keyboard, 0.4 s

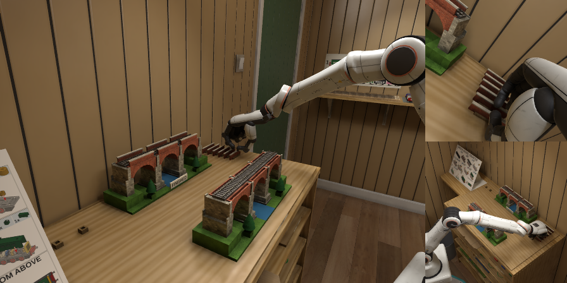R 101 378 1032, -17 98 11, -83 -20 52, 0, tips 24 52 154, 26 81 157, 9 62 105, -14 57 93, -30 56 84. Base. Camera 417, 1 32 95, 100 -2 0

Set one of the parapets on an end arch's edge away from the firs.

> f4 index 1 0 0 middle -1 0 0
